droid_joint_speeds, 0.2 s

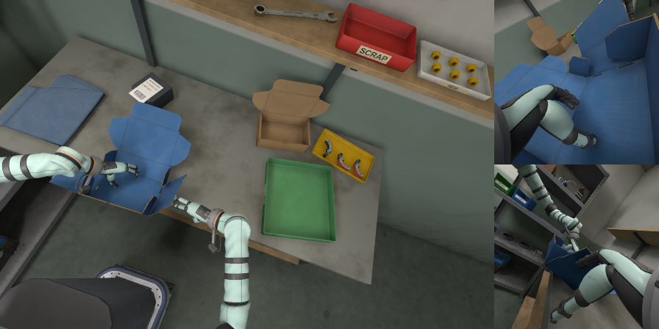R joints 33 54 -20 88 146 -79 -39, 484 -211 937, -5 56 -83, 29 80 53, 81, tips 13 -11 103, 18 86 105, 4 89 106. L joints 64 42 -60 92 81 -59 42, 532 34 884, -13 -17 -98, -78 63 -1, 60, tips 13 -3 104, 18 -76 106, 3 -76 106. Torso joints 249. Base. Camera 336 -354 1757, 43 0 -90, 30 -94 15

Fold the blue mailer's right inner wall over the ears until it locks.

[0.00, 0.00, 0.00, 0.00, 0.00, 0.00, 0.00, 0.00, 0.000, 0.000, 0.000, 0.000, 0.000, 0.000, 0.000, 0.000, 0.000, -0.09, -0.10, -0.07, -0.15, -0.12, 0.10, -0.28, 0.25, 0.000, 0.000, 0.000, 0.000, 0.000, 0.000, 0.000, 0.000, 0.000, 0.000, 0.000, 0.000, 0.00]
